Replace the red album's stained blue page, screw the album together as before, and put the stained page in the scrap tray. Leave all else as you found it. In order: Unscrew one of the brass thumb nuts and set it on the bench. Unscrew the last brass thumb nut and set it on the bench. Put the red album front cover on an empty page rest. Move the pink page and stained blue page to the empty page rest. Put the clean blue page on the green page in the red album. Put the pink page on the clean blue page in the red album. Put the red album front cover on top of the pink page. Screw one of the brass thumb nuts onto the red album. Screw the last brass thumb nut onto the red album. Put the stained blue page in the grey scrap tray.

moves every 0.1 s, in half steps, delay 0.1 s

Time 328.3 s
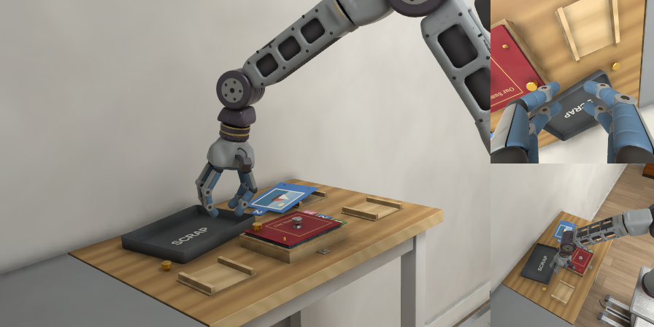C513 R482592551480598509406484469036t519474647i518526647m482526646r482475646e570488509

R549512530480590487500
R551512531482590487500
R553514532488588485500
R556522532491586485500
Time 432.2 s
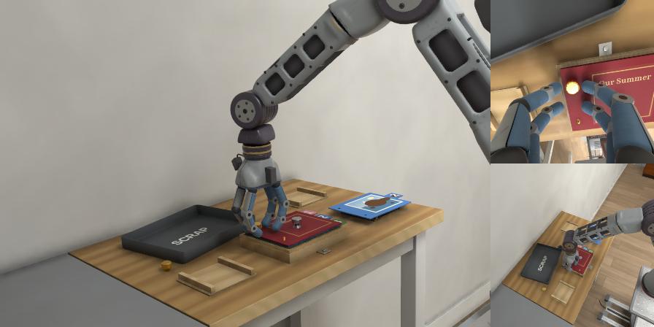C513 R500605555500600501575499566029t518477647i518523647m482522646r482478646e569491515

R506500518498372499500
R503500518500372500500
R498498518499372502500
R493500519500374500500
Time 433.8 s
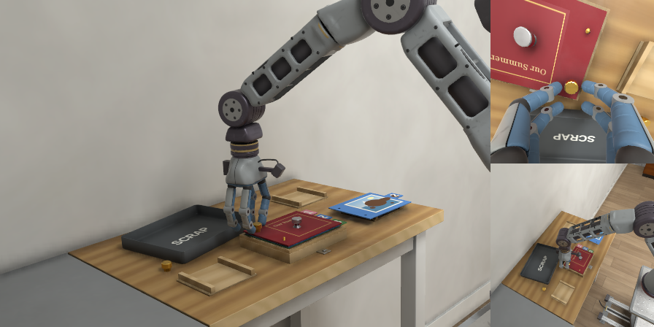C513 R493605560500600501460501408029t518477647i518522647m482522646r482478646e564495518

R504500482500374500500t500502500i500498500m500499500r500501500
R506500483498374499500t500505500i500495500m500496500r500505500
R509500485500380500500t500505500i500495500
R506500490500422500500t500505500i500495500m500496500r500505500
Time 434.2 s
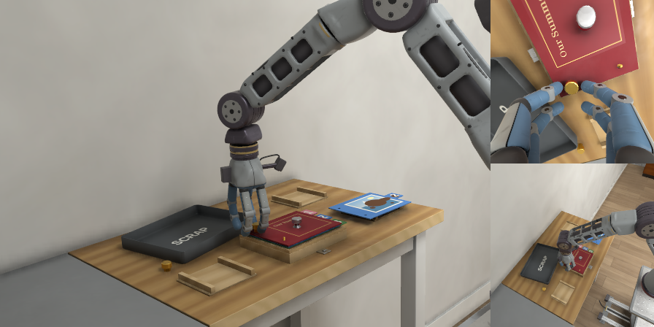C513 R493605556500600501547501412025t518480647i518521647m482521646r482479646e564494516

R502500497500468500500t500505500i500495500m500496500r500505500
Rt501500500i500495500m500496500r500505500
R500500500i500499499m500496500
R500500500500508500500t500511496i500484494m500488495r500512495
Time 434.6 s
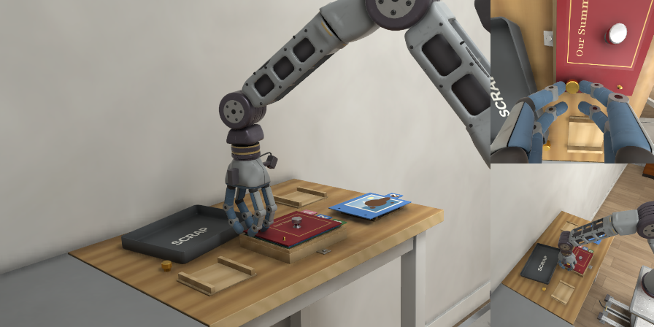C513 R494605555500600501575500433018t518483647i518517648m482516646r482485647e565494516

R496500507500546500500t500521491i500472486m500477488r500523488
R493500512500586500500t500524488i500467482m500474485r500526484
R492500516500610500500t500521490i500471485m500483491r500517491
R495500516500614500500t500519492i500473487m500486494r500514493
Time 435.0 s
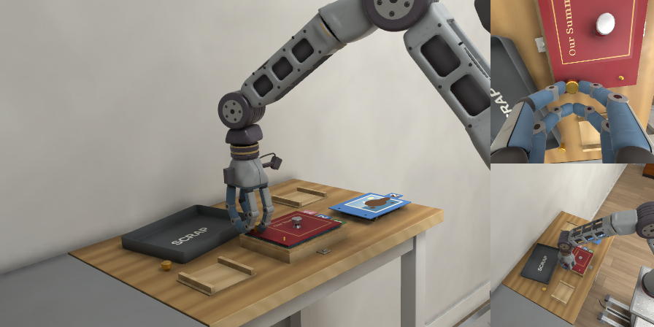C513 R493605556500600501552501414015t519485646i518516646m482506642r482495642e564494516

R498500518500614500500t500517492i500474488m500487494r500513494
R501500517500614500500t500517493i500475489m500488495r500512494
R505500515500614500500t500516493i500477489m500490495r500511494
R508500514502614501500t500515493i500478490r500510495
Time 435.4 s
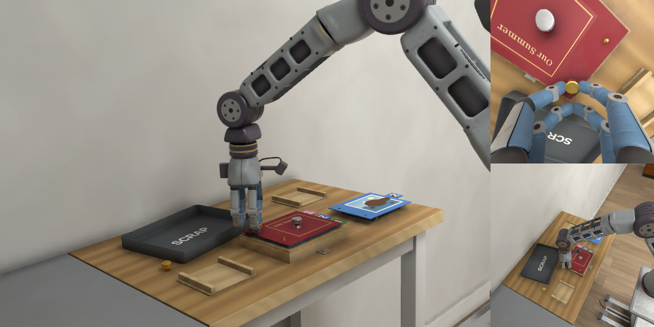C513 R493605560500600500474500403015t518485646i518516647m482506643r482495643e564495518

R512500512501614498500t500515494i500479491m500491496r500509496
R513500510501614498500t500514494m500492496
R515500507500616500500i500480491r500508496
R517498503502616501500
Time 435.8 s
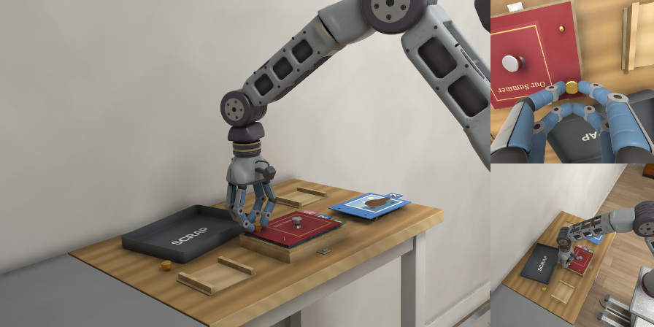C513 R495605563501600501412501452015t518484647i518515646m482506643r482495643e565495519

R516500500500614500500
R517500496500614500500
R516500493500616500500
R513500489500616500500
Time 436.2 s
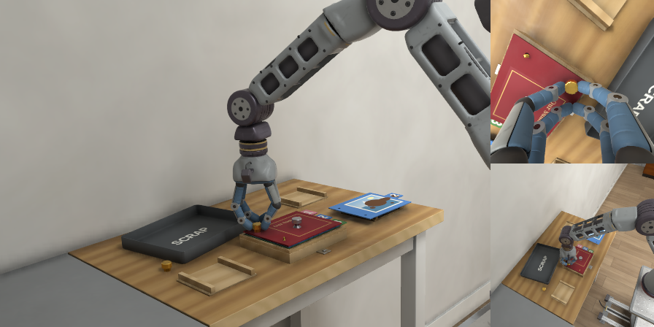C513 R498605563500600500405500530015t518484647i518515646m482506643r482495643e567494519

R510500487500614500500
R508500486502606501500
R504500490500570500500
R500500496500530500500
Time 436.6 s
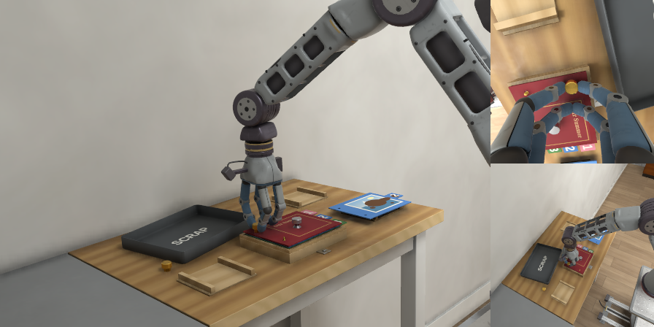C513 R501605561500600501454499589015t518484647i518515646m482506643r482495643e569492517

hold
Rt501515494i499480492
Rt501512496i499485494m500494497r500507497
Rt500504499i500495498m500498499r500502499
Rt500499500i500500499m500501500r500499500
Ri500501500
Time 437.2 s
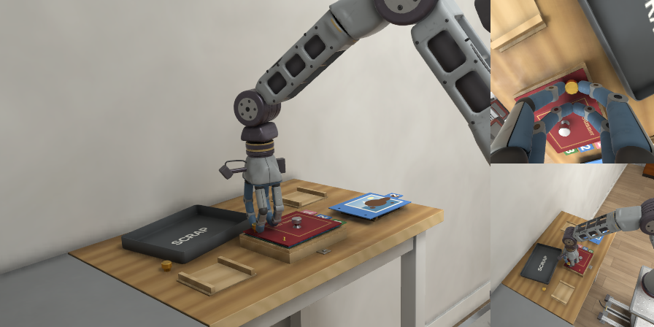C513 R501605560500600501466499594017t517484647i518516647m482507643r482494643e569492517

Rt500499500r500499500
Rm500501500r500499500
Rt500497500i500502500m500503500r500497500
Rt501493499i500507499m500509501r500490501
Rt501492499i500509499m500513502r500486502
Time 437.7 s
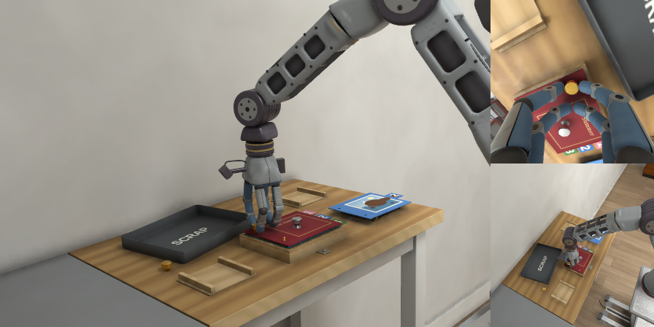C513 R501605560500600501466499594022t517480647i518518647m482510643r482491643e569492517

Rt501496500i500506500m500512503r500487503
Rm500508502r500491502
Rm500505501
R498494499t500499500m500504501r500497501
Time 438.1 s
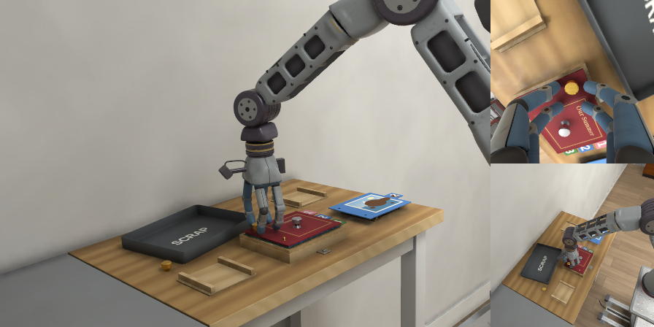C513 R501605560500600501466499594035t519475647i518525646m482523646r482477646e569492517

R491468495500494500500t500499500
R480442487501484503500r500498500
R465444481505454508500
R456466476507424511500
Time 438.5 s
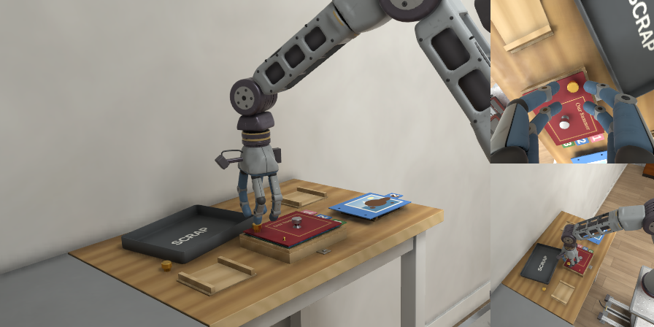C513 R498598559499600501458498591036t519474647i518526646m482526647r482475647e570490515

R452484475512408512500
R454488476515404514500
R455490475518404513500
R456490476520404510500
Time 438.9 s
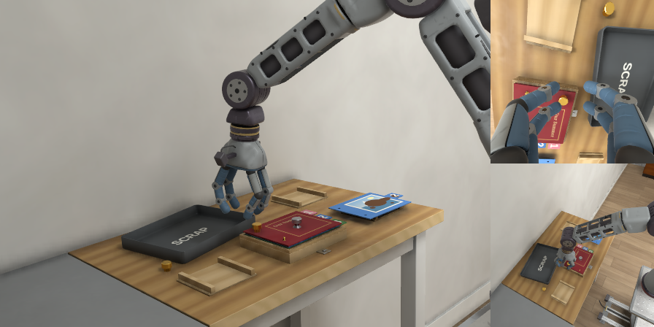C513 R488594554488599506413486547036t519474647i518526646m482526647r482474646e571489511

R455492475522406506500
R454492476523406505500
R455494475522404502500
R455498477521404496500
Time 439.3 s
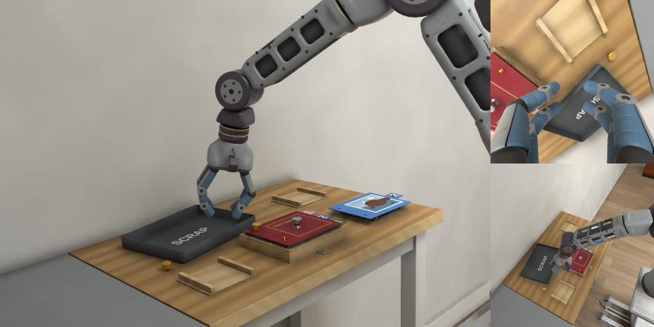C513 R479592549478597510404481480036t519474647i518526646m482526647r482474646e570488508

R457500478521404492500
R457502478519406488500
R457504478517406484500
R457508478514406481500
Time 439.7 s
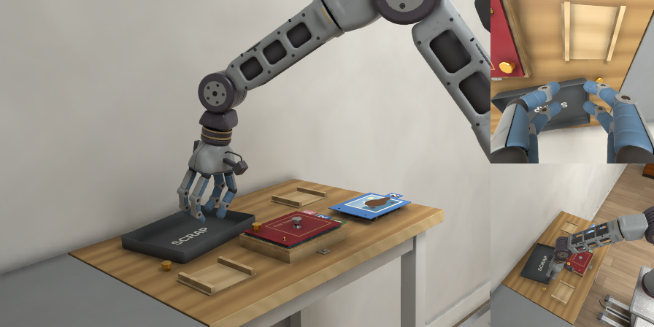C513 R470592544479597509437493423036t519474647i518526646m482526647r482474646e565491507

R459508479512404481500
R459510479508404479500
R459512482505404480500
R456514480503404480500
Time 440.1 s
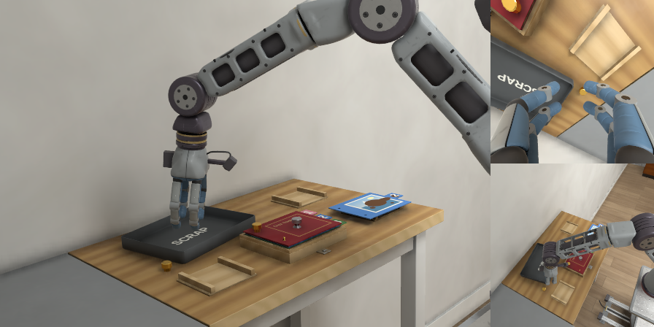C513 R462594540489599505499505400036t519474647i518526646m482526647r482474646e555498508

R453522478499406483500
R447538475498412485500
R448558473497440489500
R455568475499470494500
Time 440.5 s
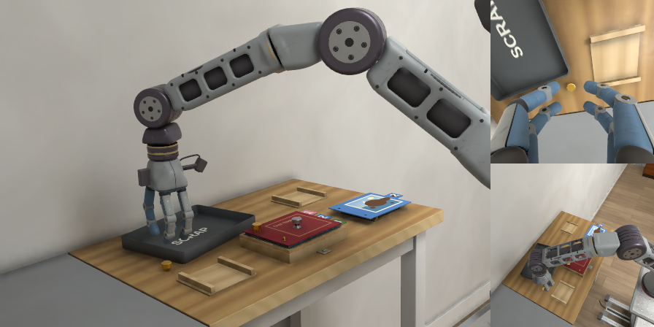C513 R452600535499600501559502419036t519474647i518526646m482526647r482474646e542510509

R472550485
hold
hold
hold
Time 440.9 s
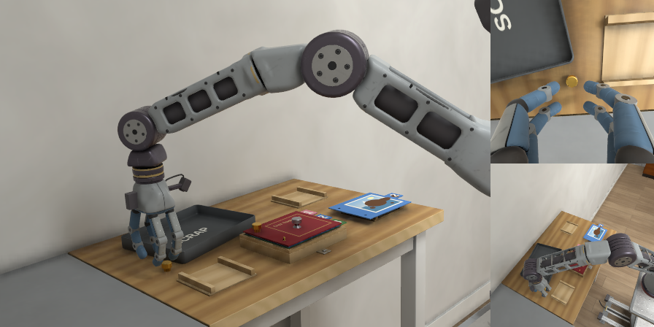C513 R447608532500600501565500424036t519474647i518526646m482526647r482474646e535519508

R500516500
R500532500
R500536500
R500526500
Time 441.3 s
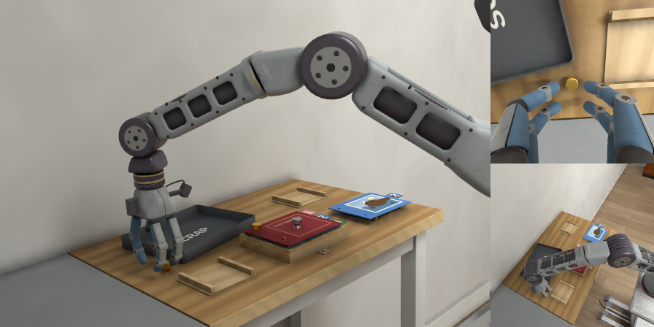C513 R447612532500600501565500424036t519474647i518526646m482526647r482474646e534519508

R500514500
R500506500
hold
Rt500502500i500499500m500498500r500501500
Rt500506500i500495500m500494500r500505500
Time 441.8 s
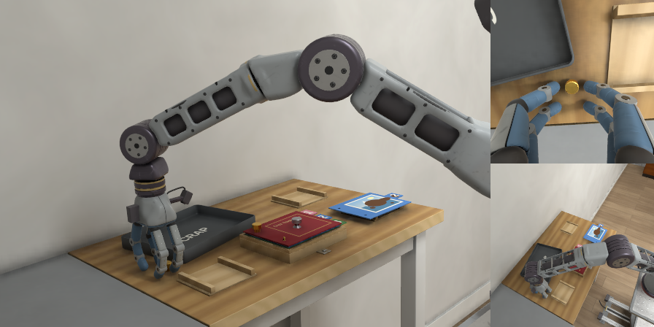C513 R447615532500600501565500424036t519474647i518526646m482526647r482474646e533520509

Rt500509500i500492500m500491500r500508500
Rt500510500i500490500m500489500r500511500
Rt500506500i500495500m500494500r500505500
Rt500502500i500495500m500496500r500505500
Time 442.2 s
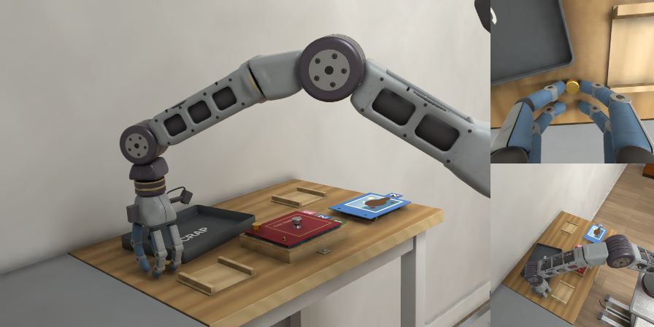C513 R447615532500600501565500424018t519484647i518518647m482515647r482483647e533520509

Rt500506498i500492498m500493498r500506498
Rt500514493i500480491m500482491r500518492
Rt500521490i500472486m500474486r500525487
Rt500518492i500475488m500484491r500516492
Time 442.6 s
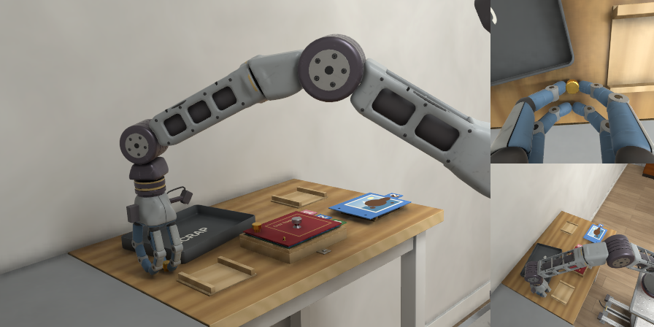C513 R447615532500600501565500424015t519485646i518516646m482505643r482493643e533520509

Rt500516493i500477489m500488494r500512494
Rt500515493i500478490m500489495r500511495
Ri500479490m500490495r500510495
R500496500t500514494i500480491
R507470500m500490495
R518440502
R535418505
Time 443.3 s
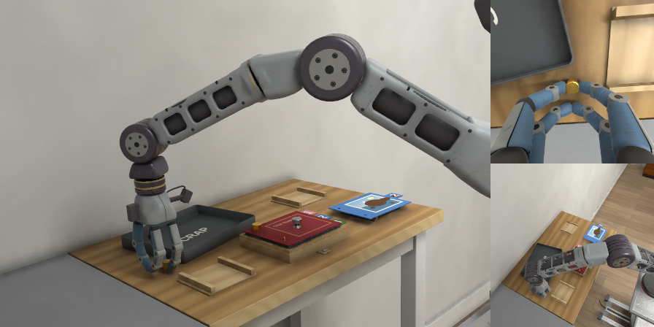C513 R448613532500600501565500424015t519485646i518516646m482505643r482494643e534519508

R552416506500498500500
R573432507500496500500m500491495r500509495
R590456510500494500500
R600480512498490499500r500509496
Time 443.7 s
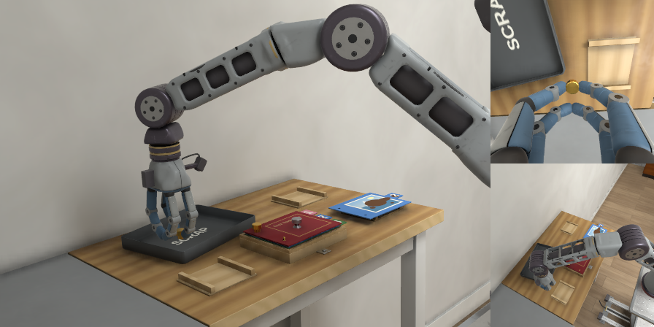C513 R458597533500600501566501425015t519485646i518516646m482505643r482493643e545506507

R606492511498488499500r500510496
R607498509501488498500
R609498510501488498500t500515494i500479491m500490495r500511495
R608500512500488500500
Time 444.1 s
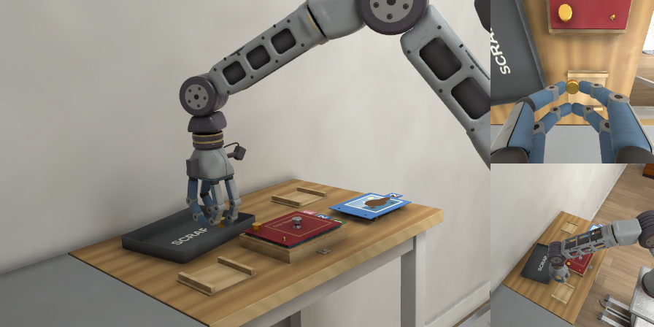C513 R479594535500600501571501430015t519485646i518516646m482505642r482493643e561493506

R605504513498488499500
R595516509499490497500t500514494i500480491r500510496
R582530508501494498500m500491496r500509496
R551524505
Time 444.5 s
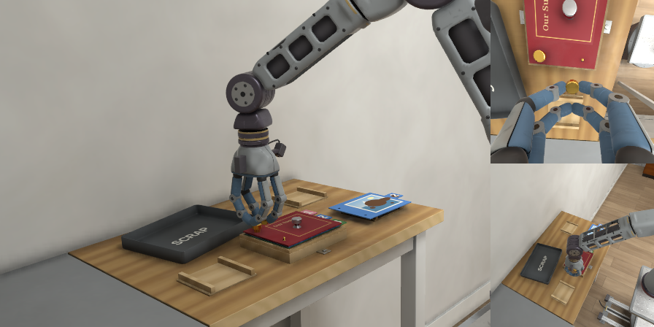C513 R500595538500600500577500436015t519485646i518516646m482505642r482493643e576485505

R518510502500498500500
Rt500513495i500481492m500492496r500508496
hold
R501500503
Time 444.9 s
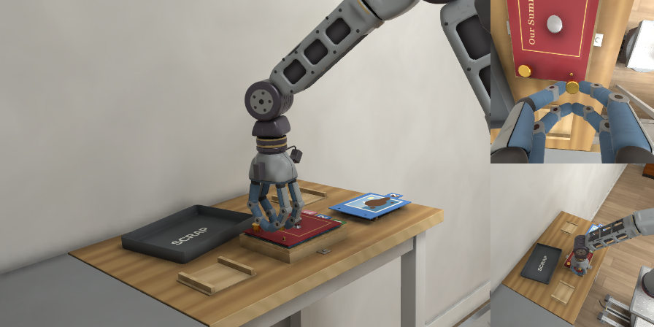C513 R506599538500600501578501437015t519485647i518516646m482505643r482493643e579484505

R503510507
R504522512t500513495i500482493r500507497
R504526512m500493497
R502522508t500512495i500483493
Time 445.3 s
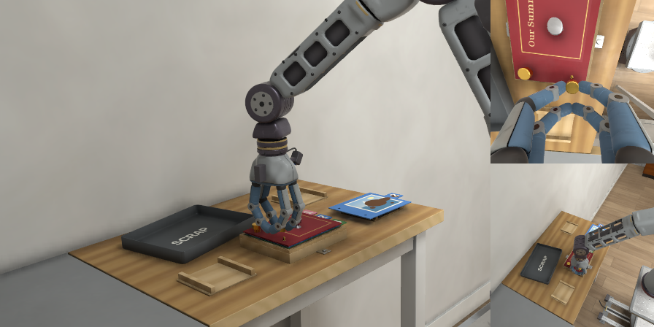C513 R507601539500600501578500437016t519485647i518516646m482505643r482493643e578484506

R501518503
R502516501
hold
hold
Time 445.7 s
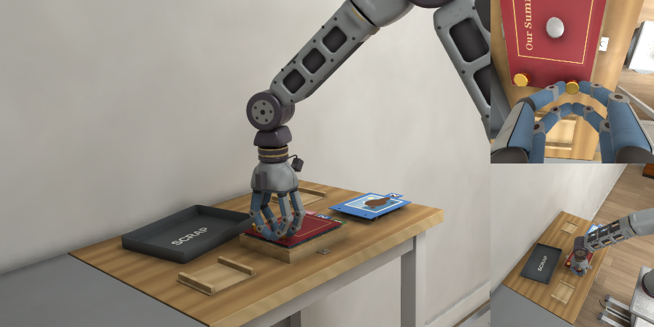C513 R507604541500600501578501437015t519485647i518516646m482505643r482493643e576485507

R501508498t500514494i500483493m500491496r500508496
hold
Rt500515494i500482493m500490495r500509495
R503502499i500481493r500510495
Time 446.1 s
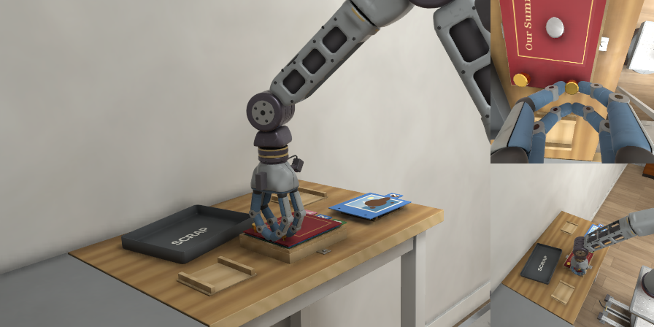C513 R507604541500600501578501437015t519484647i518515645m482505643r482493643e576485507

R504496498t500516493i500481492m500489494
R501496498
hold
R500498500
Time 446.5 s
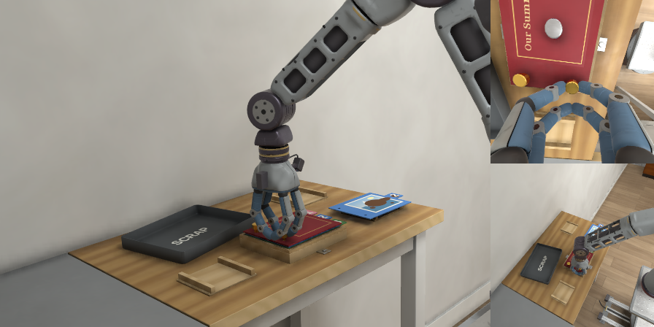C513 R508604540500600501578501437015t519485647i518516646m482505643r482493643e577485506

hold
hold
hold
R500504500
R500506500
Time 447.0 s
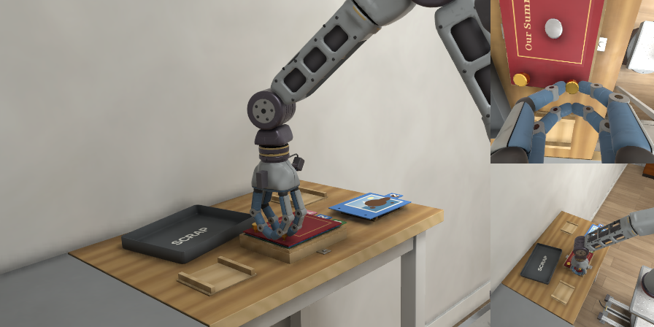C513 R508604540500600501578501437015t519485647i518516646m482505643r482493643e577485506

R500508500
R500508500
hold
hold
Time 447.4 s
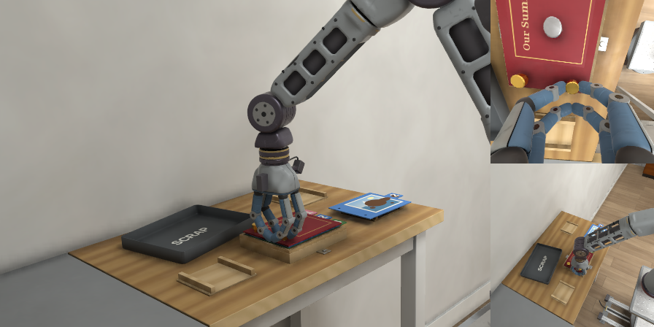C513 R508605540500600501578501437015t519485646i518516646m482505643r482493643e576485507

R496502507500550500500t500516493i500478491m500489494r500511494
R493502512500600500500r500512494
R492502516500626500500m500488494
R496500518500628500500
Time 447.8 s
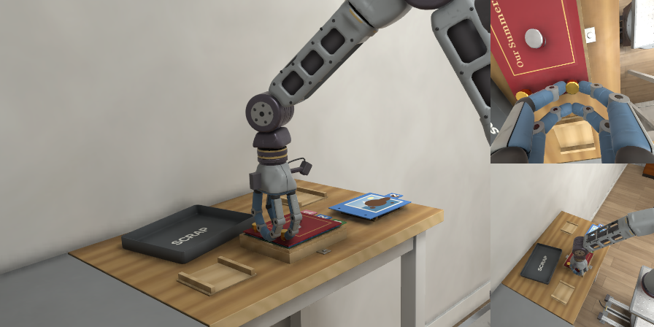C513 R506605542500600501544501410015t519485646i518516646m482505643r482494643e575486507

R500500519500628500500
R503502518500628500500
R508502517500626500500
R512502515500626500500
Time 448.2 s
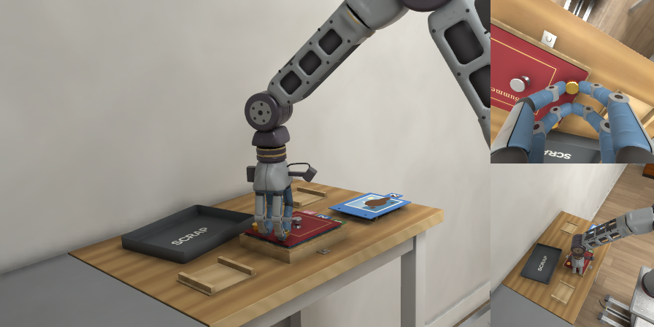C513 R507605546500600501457501410015t519485646i518516646m482505643r482494643e575487509

R514500511500628500500
R516500508500628500500
R517502503500628500500
R519502500500628500500
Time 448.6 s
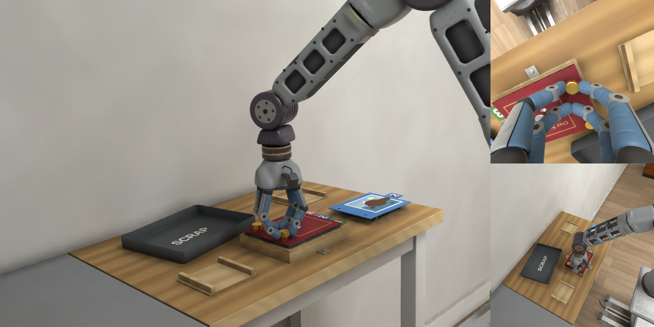C513 R510605548500600500403500477015t519485646i518516646m482505643r482494643e576486510

R518500494500628500500
R517500492502628501500
R515502488503626499500
R511502486500626500500
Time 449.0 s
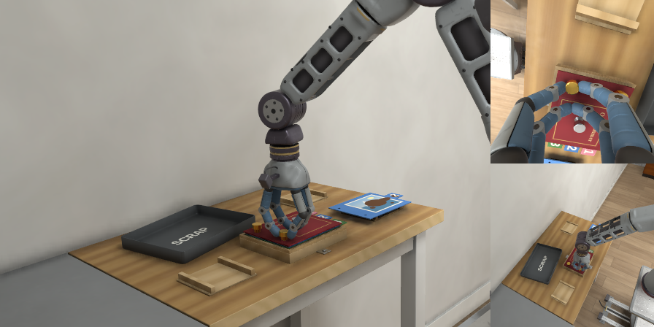C513 R514605547500600501422499562015t518485646i518516646m482505643r482494643e578485509

R506502483500628500500i500479491m500489495r500511495
R503502480500628500500
R498502480501628498500
R495502481500628500500
